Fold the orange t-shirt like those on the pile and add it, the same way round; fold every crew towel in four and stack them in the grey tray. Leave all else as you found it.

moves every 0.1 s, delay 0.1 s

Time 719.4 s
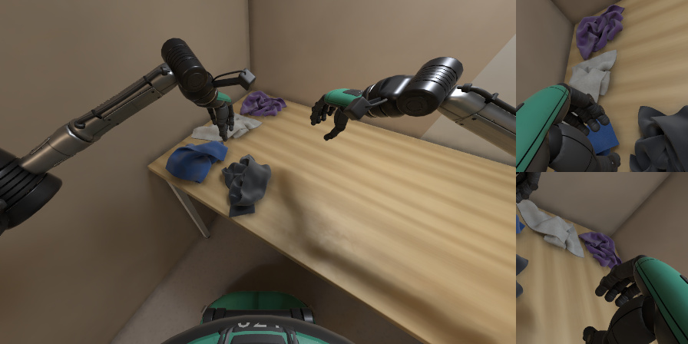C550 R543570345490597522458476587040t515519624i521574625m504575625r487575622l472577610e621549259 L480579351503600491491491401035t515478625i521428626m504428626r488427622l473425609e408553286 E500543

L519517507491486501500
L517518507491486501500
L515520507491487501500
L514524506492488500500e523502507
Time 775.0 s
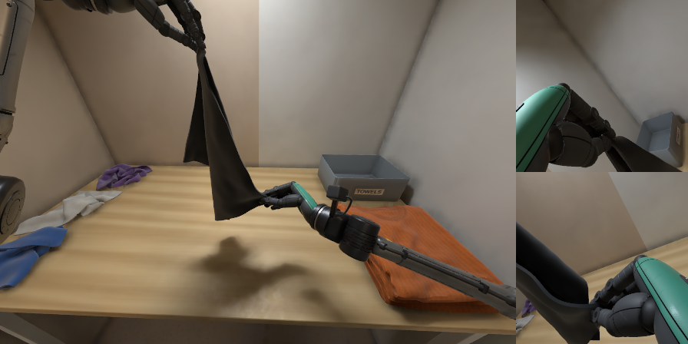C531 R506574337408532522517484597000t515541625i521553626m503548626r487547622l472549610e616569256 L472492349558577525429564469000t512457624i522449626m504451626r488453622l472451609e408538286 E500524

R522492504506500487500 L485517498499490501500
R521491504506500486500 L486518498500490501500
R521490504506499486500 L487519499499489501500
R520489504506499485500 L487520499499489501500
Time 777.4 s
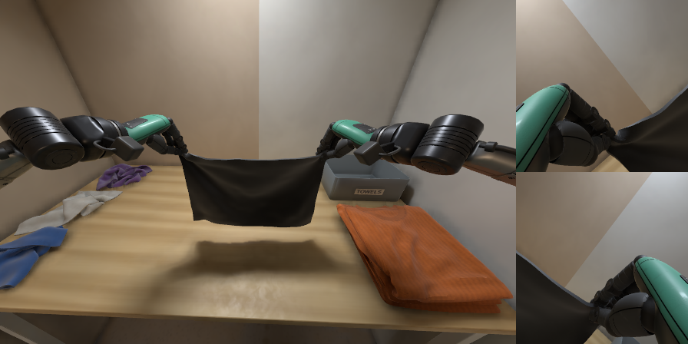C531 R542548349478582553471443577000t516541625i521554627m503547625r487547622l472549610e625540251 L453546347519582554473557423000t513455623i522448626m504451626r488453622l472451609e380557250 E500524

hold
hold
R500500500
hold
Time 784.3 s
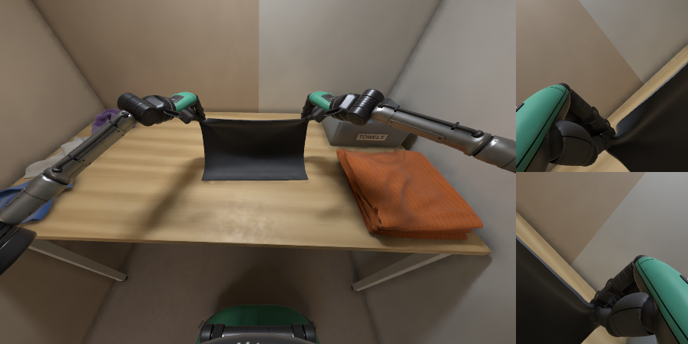C547 R542580387483588544468453582000t516541625i521554627m503547625r487547622l472549610e609543277 L451580385515588545472547417000t513455623i522448626m504451626r488453622l472451609e396565270 E500540

R500511516 L499512516
R500510515 L499510515
R500509513 L500509512
R500508511 L500508511
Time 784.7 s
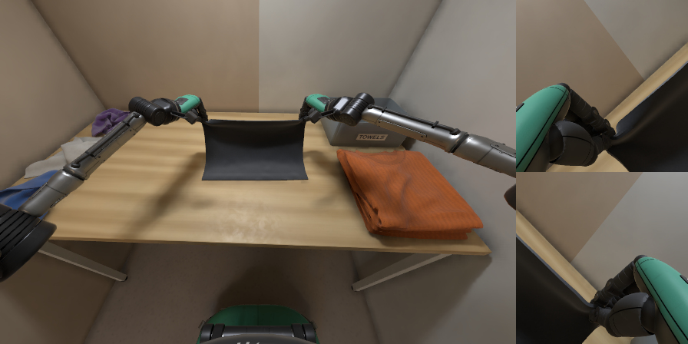C547 R542585394483588544468453582000t516541625i521554627m503547625r487547622l472549610e604544281 L451585391515588545472547416000t513455623i522448626m504451626r488453622l472451609e401566274 E500540

R501507509 L500507509500500500500
R500505508 L500505508
R500504506 L500504506
R499503505 L499504505
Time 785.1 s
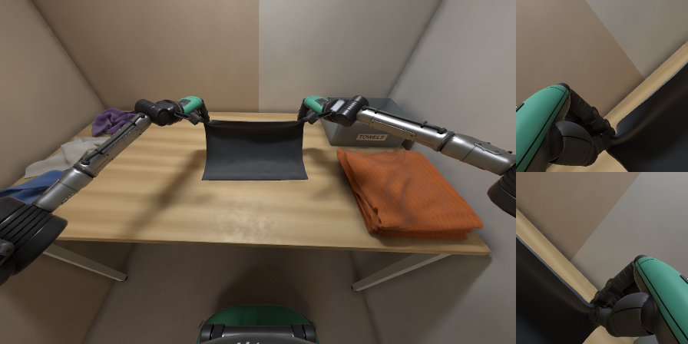C547 R542588398483588544468453582000t516541625i521554627m503547625r487547622l472549610e601545284 L451587395515588544472547416000t513455623i522448626m504451626r488453622l472451609e404566276 E500540

R500502503 L499502503
R500501502 L500501502
L500500501
hold
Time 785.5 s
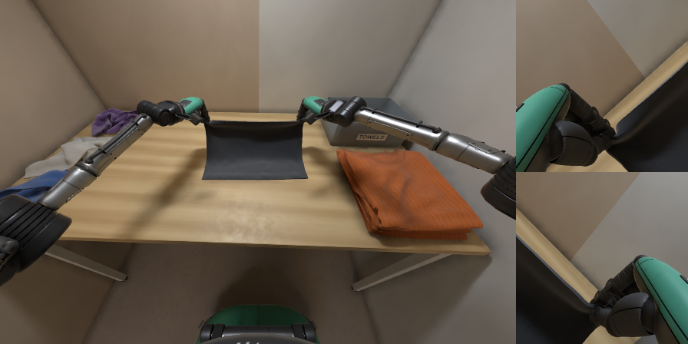C547 R542589399483588544468453582000t516541625i521554627m503547625r487547622l472549610e599545285 L451589396515588545472547416000t513455623i522448626m504451626r488453622l472451609e405566277 E500540

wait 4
R500501499 L500500499
R500501497 L500501497
R501502495 L500502495
R501503493 L500504493
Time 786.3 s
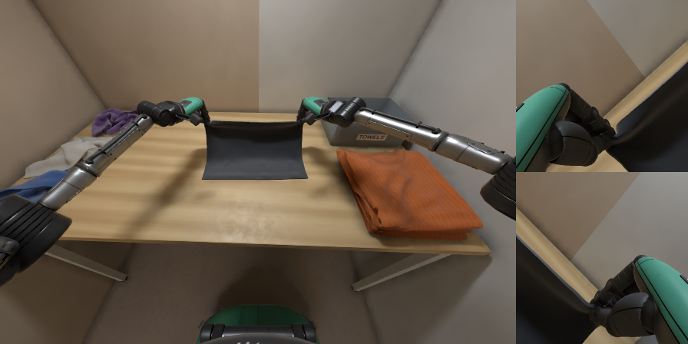C547 R542589399483588544468453582000t516541625i521554627m503547625r487547622l472549610e599546285 L451589396515588545472547416000t513455623i522448626m504451626r488453622l472451609e405567277 E500540

R501506490 L500505491
R501507487 L500507488
R501508484 L500508486e491503489
R501509482 L501509484501500500500
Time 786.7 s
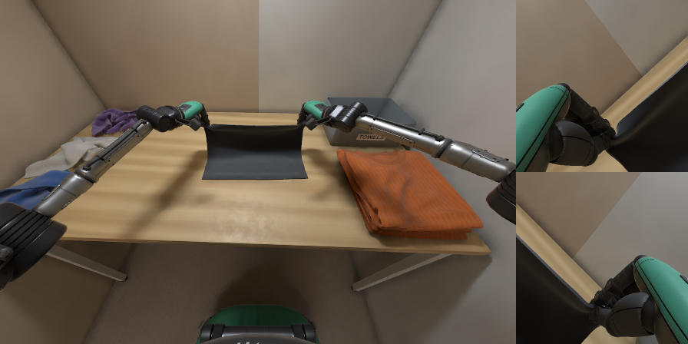C547 R542591395483588544468453582000t516541625i521554627m503547625r487547622l472549610e602548282 L451591393515588545472547416000t513455623i522448626m504451626r488453622l472451609e403568274 E500540

R500510481 L500510483
R500510481501500500500 L500511482501500500500
R500509481 L500510482
R501510481501500501500 L501510482501500499500
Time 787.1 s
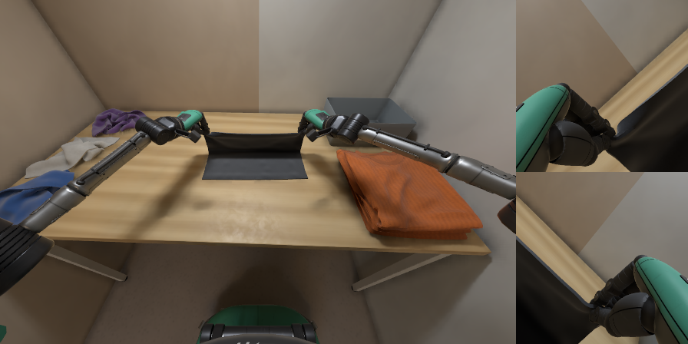C547 R542595389483588544468452582000t516541625i521554627m503547625r487547622l472549610e606552277 L451595387515588546472548417000t513455623i522448626m504451626r488453622l472451609e399571268 E500540

R501511481501500501500e509507486 L500510482501500499500
R500512481 L500511482502500500500
R500511482501500500500 L500511483
R501512482502500500500 L500513483501500500500
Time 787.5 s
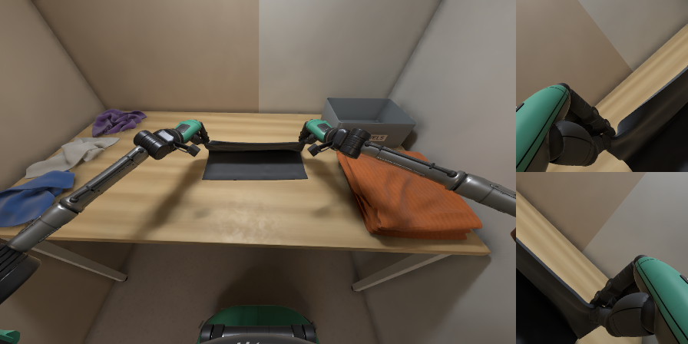C547 R543600380482587546468450581000t516541625i521554627m503547625r487547622l472549610e610556272 L451600379516587548473550418000t513455623i522448626m504451626r488453622l472451609e396574262 E500540

R501513482 L500513484501500499500
R500514483501499501500 L501513484501500499500
R500514483501499501500 L500513485
R501514483502500501500 L500514485501500500500
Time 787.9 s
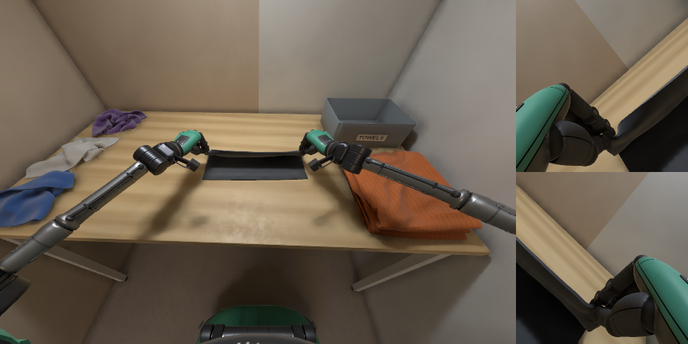C547 R543604374482586548468449580000t516541625i521554627m503547625r487547622l472549610e612561266 L452605373516586549473551419000t513455623i522448626m504451626r488453622l472451609e395577255 E500540

R500514484 L500514485502500500500
R501514485 L500514485
R501512487501500500500 L500513487
R501512489 L500512490501500499500
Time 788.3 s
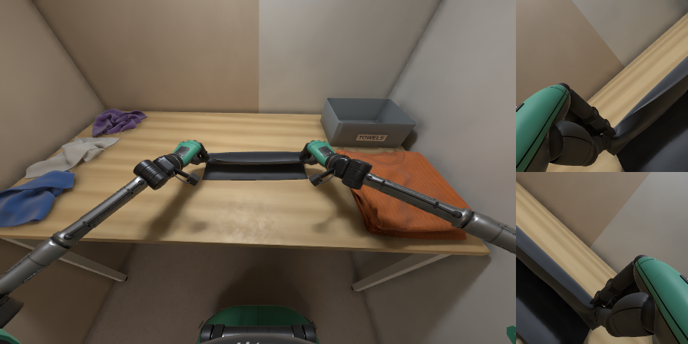C547 R543611366480585549469447579000t516541625i521554627m503547625r487547622l472549610e614565260 L452611366517584551473554420000t513455623i522448626m504451626r488453622l472451609e394580249 E500540

R500510491 L500509492
R500507493501500500500 L500507493
R500505495 L501504496
R500503497 L501503498
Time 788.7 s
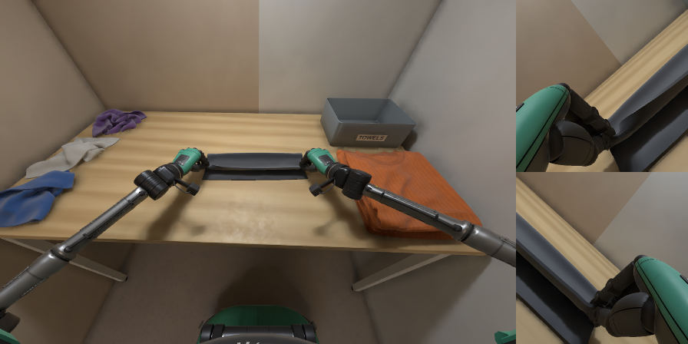C547 R543614363480584550469446578000t516541625i521554627m503547625r487547622l472549610e614568256 L452614363517584552473554420000t513455623i522448626m504451626r488453622l472451609e395583245 E500540

L500501499
hold
hold
hold
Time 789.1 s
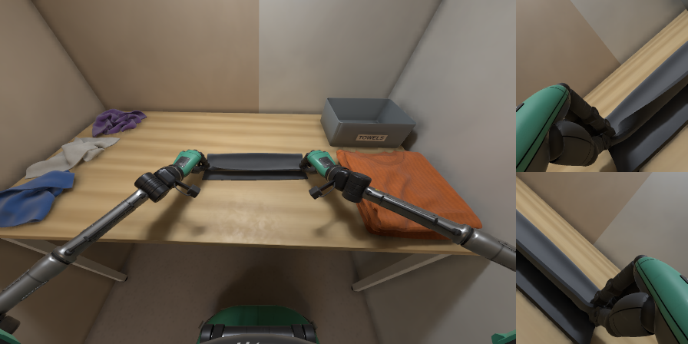C547 R543616362480584551469446578000t516541625i521554627m503547625r487547622l472549610e614569256 L452616362517584552473554420000t513455623i522448626m504451626r488453622l472451609e395583244 E500540

R500501497 L500501497
R500503495 L500502495
R501504493 L500504492
R501503492 L501504490
R500503492 L501504491
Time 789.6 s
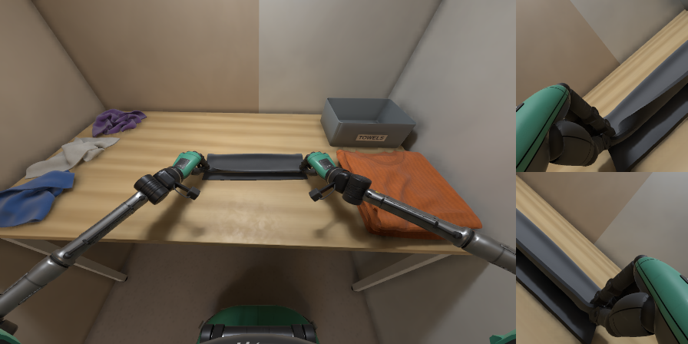C547 R543616361480584551469446578000t516541625i521554627m503547625r487547622l472549610e614570254 L452616360517584552473554420000t513455623i522448626m504451626r488453622l472451609e395584243 E500540

R500503494 L501503493
L500502496
R500501499
hold
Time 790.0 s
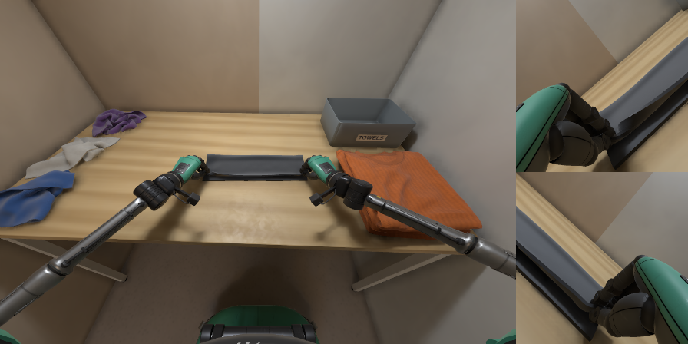C547 R543618358480584551469446578000t516541625i521554627m503547625r487547622l472549610e615570253 L452618357517584552474555420000t513455623i522448626m504451626r488453622l472451609e395585240 E500540

hold
R500499499t506544473m502488493 L500499499t508462476i496528485
R501498498t503532483i498482492m502496496r500505500l499505500 L499499498t506474485i497518491m501505495r499495501l499495501
R501498497t500505495i499500497m500511499r499517502l498513501 L499499497t503500497i499497499m500491498r500489500l498487501
R501498497t498485499i499514499m500518500r500518500l499523501 L499498497t502519501i499486499m500486500r500480500l499480500
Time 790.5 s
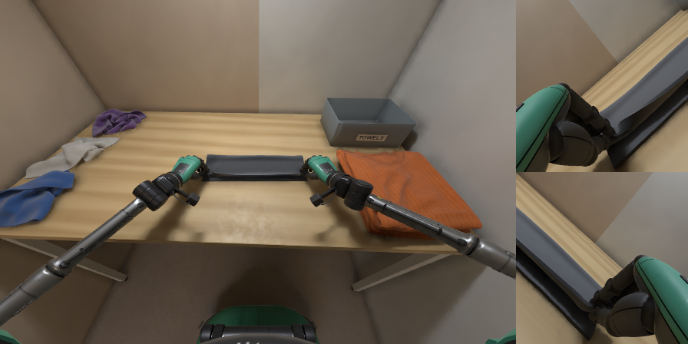C547 R543618357480584551469446578000t517541625i524554627m505549625r487550622l472551609e615570252 L452618357517584552473554420000t513455623i523447626m504450626r487450622l472448610e395584240 E500540

R501499497t498481500i498517500m500515500r501512499l501517500 L499498497t502523502i499483500m500482500r500485500l500485500
R502498497t499479501i498515499m500516501r501508498l502508499 L499498497t503523502i498485498m501484500r500491499l501492499
R501498497t500492500i499505499m500507500r500506499l501503499 L499498497t500509501i499494500m500492500r500495500l501495499
R501498497t500499500i500500499 L499498497t500501500m500499500
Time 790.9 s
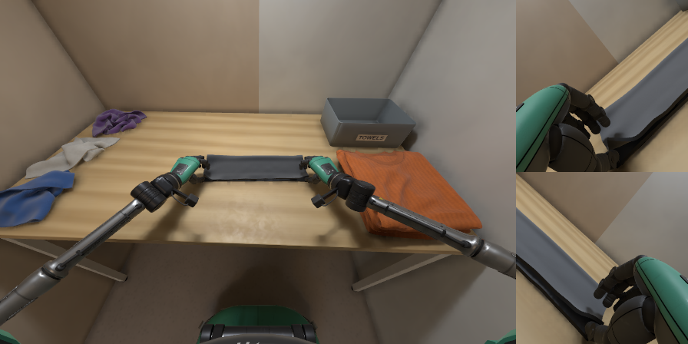C547 R544617356480584551469446578028t515525624i521570626m504566625r488566622l472570610e616570251 L452617355517584552474554420029t515475624i521431626m504432625r487434622l471431610e394584239 E500540

R501499497e503496500 L499499497i500502500
R501498497 L499499497r500499500
Ri500499500
hold
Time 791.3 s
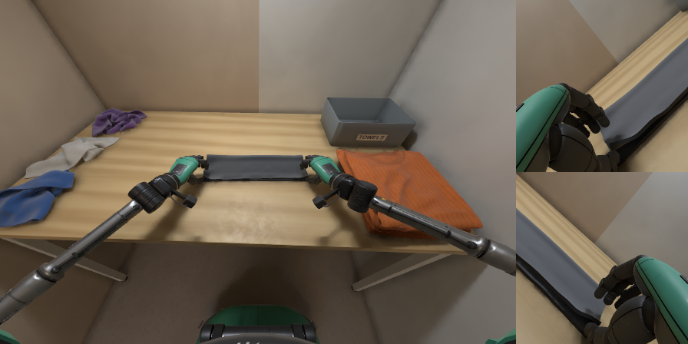C547 R544616355480584551469446578031t515524624i521570625m504570625r487570621l472572610e617568251 L451616354517584552474554420030t515476624i521431625m504430625r487430622l472428609e393583237 E500540

L500499500
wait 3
R501500499t500495500i500505500m500504500r500505500l500505500 L500500499
hold
R503499497m500504500 L499499497
R504499496 L498498496
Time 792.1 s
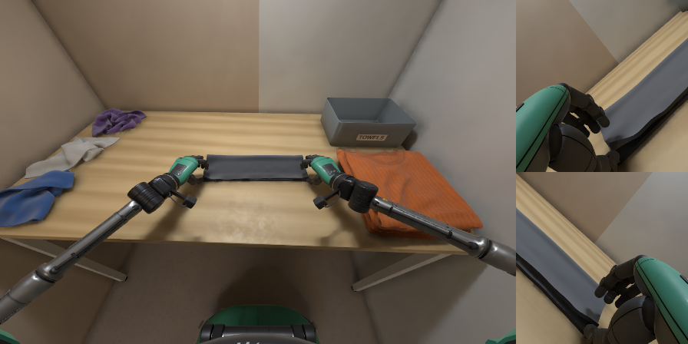C547 R545616355480584551469446578037t515521624i521573625m504573625r487574621l472576610e617568250 L451616354517584552474554420030t515476624i521431625m504431625r487430622l472428609e393583237 E500540

R506499494 L497498494
R506498493 L496497493
R506497492 L495497492
R505496492 L494497492
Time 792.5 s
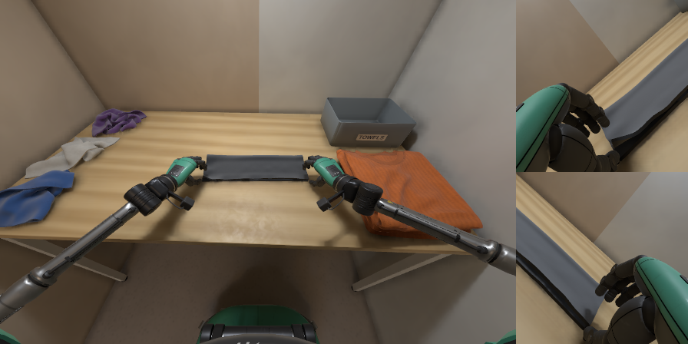C547 R546616353480584551469446578040t515519624i521574625m504575625r487575621l472577610e619566248 L450616352517584552474555420030t515476624i521431625m504431625r487430622l472428609e392582235 E500540

R503494493499499500500 L493496492
R502493494498498500500 L491495492499501501500
R496486496497495499500 L489493492498502501500
R491479497495493498500 L487492492498503501500
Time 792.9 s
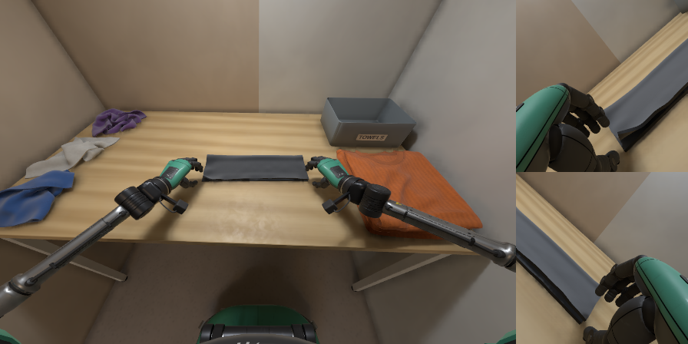C547 R548614350480585549468447578040t515519624i521574625m504575625r487575621l472577610e621563246 L447614348517584551473554420030t515476624i521431625m504431625r487430622l472428609e389579232 E500540

R486473498494492497500 L485491493498504501500
R482473498494492497500 L484490493497504501500
R479478499495491496500 L482488493497504501500
R477485500495490496500 L482488493497504501500
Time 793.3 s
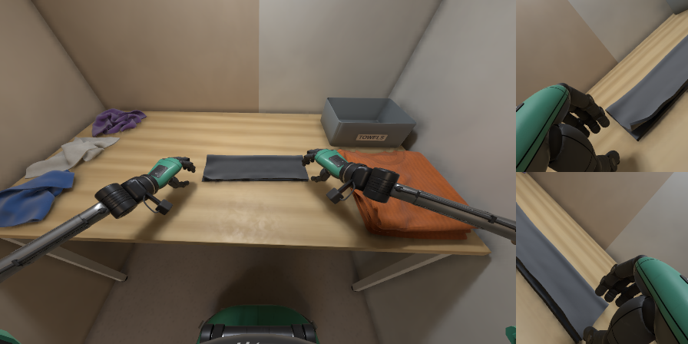C547 R544606348478588542459453578040t515519624i521574625m504575625r487575621l472577610e623554251 L442611346518586548469552420030t515476624i521431625m504431625r487430622l472428609e381568232 E500540

R473490502496488495500 L482488494497505502500
R469494504497487494500 L483488495497505502500
R464495506498486493500 L482487497497504501500
R462496508498486493500e480493535 L482488497497504501500
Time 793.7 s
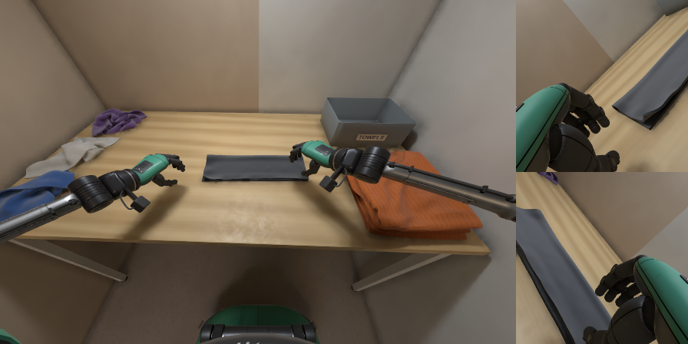C547 R534600348479592534445460574040t515519624i521574625m504575625r487575621l472577610e619551261 L435606343519588543463547420030t515476624i521431625m504431625r487430622l472428609e375551233 E500540

R462496509499487494500 L483489498497503501500
R465497509499489495500 L485491498498502501500
R468498508499490495500 L488493498498503501500
R470498507499491495500 L489494499499504501500
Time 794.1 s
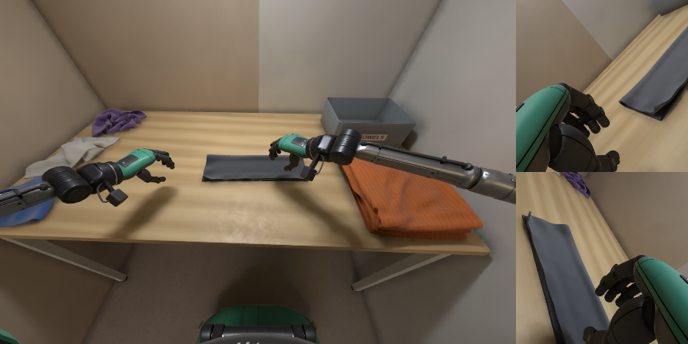C547 R517599352482595527427469561040t515519624i521574625m504575625r487575621l472577610e611548274 L427602341520590539458543420030t515476624i521431625m504431625r487430622l472428609e373539233 E500540

R472498507499491496500 L490494499500505501500
R472498507499491496500 L490494500501506501500
R468498508499490495500 L488493500501507502500
R461499510499488494500e463494526 L486491501502508502500
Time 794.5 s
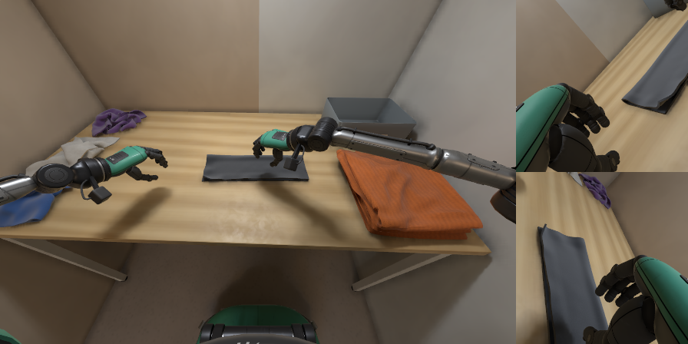C547 R505598355485596523418475551040t515519624i521574625m504575625r487575621l472577610e601547283 L423599341520591537452542423030t515476624i521431625m504431625r487430622l472428609e373536232 E500540

R459499510499487494500e459494525 L484490501502509502500
R461499509500488495500 L483490502502509502500
R464501507501489496500 L484490502502509502500
R465503507502491497500 L484490502502509502500
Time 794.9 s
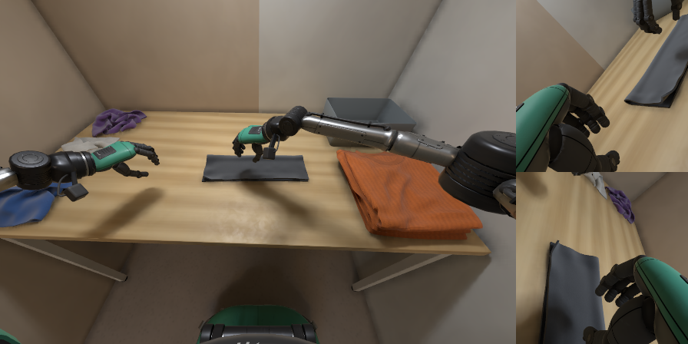C547 R490599358490598519408483536040t515519624i521574625m504575625r487575621l472577610e585546293 L417596342522590537442543430030t515476624i521431625m504431625r487430622l472428609e373534232 E500540

R466506507502491497500 L484491503502509502500
R466508507502491497500 L484491504502509502500
R467509507502491497500 L484492504502509502500
R468510506502492497500 L483491505502508502500
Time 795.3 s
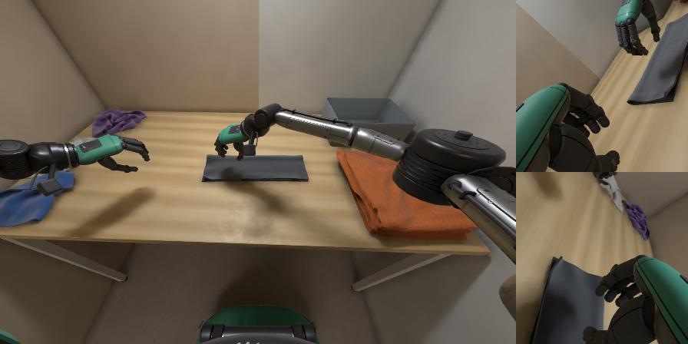C547 R475601361492598520404487523040t515519624i521574625m504575625r487575621l472577610e569548298 L410592343525590537433543440030t515476624i521431625m504431625r487430622l472428609e373536233 E500540

R471511506502492497500 L485492505502508502500
R473511505502492497500 L486493505501507502500
R477510505502493497500 L488493505501507502500
R480510504501494498500 L489494505501506501500
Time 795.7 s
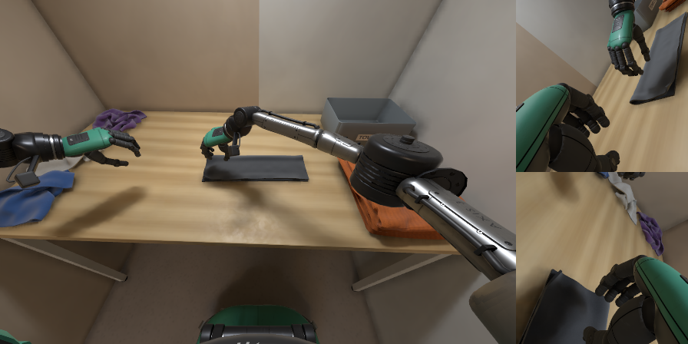C547 R465605364493598521401490512040t515519624i521574625m504575625r487575621l472577610e552551298 L404589345526589537426543449030t515476624i521431625m504431625r487430622l472428609e374541236 E500540

R483509504501495498500 L491495505501505501500
R485508503501496498500 L492496504501504501500e502504509
R488506503501497499500 L494497503501503501500
R491505502501497499500 L495496502501502501500
